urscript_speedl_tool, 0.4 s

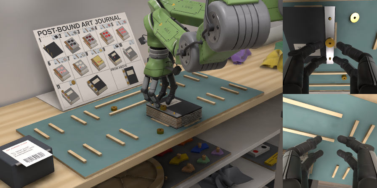R 60 541 1485, 0 100 0, 53 0 85, 32, tips 18 -24 147, 18 24 146, -18 24 146, -18 -24 147. L 47 550 1275, 0 100 0, -77 0 -64, 26, tips 18 21 147, 18 -21 147, -18 -14 145, -18 15 145. Base. Camera 626, -1 38 92, 100 2 0

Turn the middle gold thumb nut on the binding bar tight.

speedl(in_tool([0.000, 0.000, 0.000, 0.00, 0.00, 0.00]), a=5) # right
rq_move(191) # right
set_thumb([0.000, 0.000, 0.000]) # right
set_index([0.000, 0.000, 0.000]) # right
set_middle([0.000, 0.000, 0.000]) # right
set_ring([0.000, 0.000, 0.000]) # right
speedl(in_tool([0.015, 0.033, 0.000, 0.00, 0.00, -2.11]), a=5) # left
rq_move(201) # left
set_thumb([0.000, 0.000, 0.000]) # left
set_index([0.000, 0.003, -0.002]) # left
set_middle([0.000, -0.006, 0.002]) # left
set_ring([0.000, 0.006, 0.002]) # left
set_base([0.000, 0.000, 0.000])
